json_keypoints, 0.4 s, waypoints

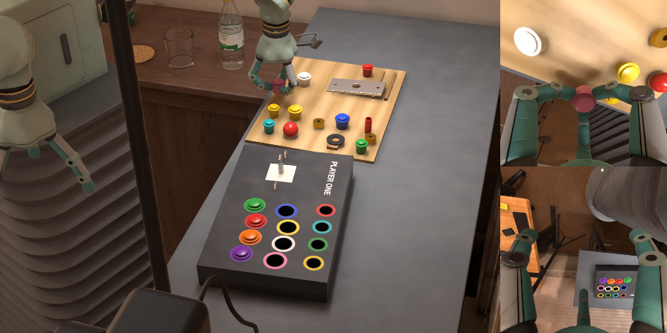R 305 -168 274, 0 0 -100, 0 100 0, 142, tips 0 -82 147, 71 41 147, -71 41 147. L 193 531 47, 0 0 -100, 98 -22 0, 24, tips 0 22 131, 18 -10 131, -16 -9 131. Base. Camera 1208 -625 1022, -55 57 -61, 74 67 -5
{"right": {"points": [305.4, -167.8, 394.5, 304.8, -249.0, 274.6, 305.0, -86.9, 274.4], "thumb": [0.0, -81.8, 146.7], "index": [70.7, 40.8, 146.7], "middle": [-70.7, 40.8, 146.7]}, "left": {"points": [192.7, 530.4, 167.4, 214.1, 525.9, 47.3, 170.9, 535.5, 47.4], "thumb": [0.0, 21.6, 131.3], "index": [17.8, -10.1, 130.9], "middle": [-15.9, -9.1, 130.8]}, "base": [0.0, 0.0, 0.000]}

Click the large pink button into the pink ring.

{"right": {"points": [305.6, -168.9, 394.3, 304.9, -250.1, 274.3, 305.2, -88.0, 274.2]}, "left": {"points": [259.2, 450.7, 220.3, 273.3, 447.8, 100.2, 244.6, 454.2, 100.3], "thumb": [0.0, 16.0, 129.4], "index": [10.8, -5.3, 127.5], "middle": [-9.2, -5.4, 128.6]}, "base": [0.0, 0.6, 0.000]}
